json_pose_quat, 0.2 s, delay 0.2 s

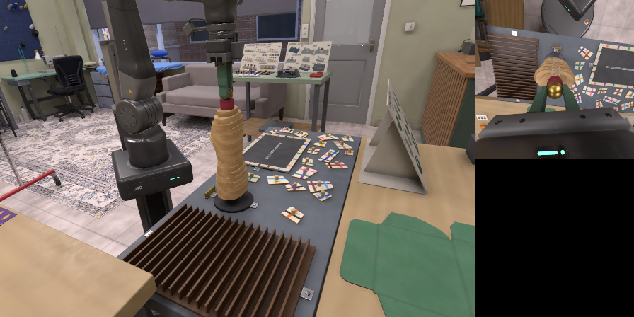R 401 180 329, 0 0 -100, -73 68 0, 31. Base. Camera 1027 -102 464, -81 39 -43, 46 89 -5
{"arm": {"position": [0.401, 0.180, 0.329], "rotation": [0.001, 0.399, -0.917, 0.000], "gripper": 0.031}, "base": [0.000, 0.000, 0.000]}

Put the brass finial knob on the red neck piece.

{"arm": {"position": [0.402, 0.180, 0.329], "rotation": [0.001, -0.014, -1.000, 0.004], "gripper": 0.021}}
